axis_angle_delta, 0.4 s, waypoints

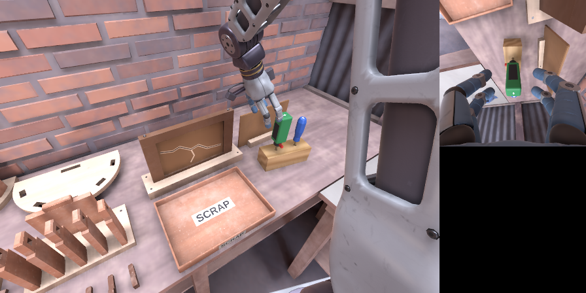R 785 -80 247, 6 -41 -91, 99 12 1, 70, tips 18 -43 147, 18 43 147, -18 43 147, -18 -43 147. Base. Head -12 41. Camera 289 173 581, 74 -16 -66, -21 -98 0

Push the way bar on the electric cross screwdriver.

position: 0.0 -0.8 -0.2; rotation: -1.00 -0.06 0.02 0.3; gripper: 7.0; thumb: 0.0 0.0 0.0; index: 0.0 0.1 0.0; middle: 0.0 0.1 0.0; ring: 0.0 -0.1 0.0
base: 0.0 0.0 0.0
head: 0.2 0.0
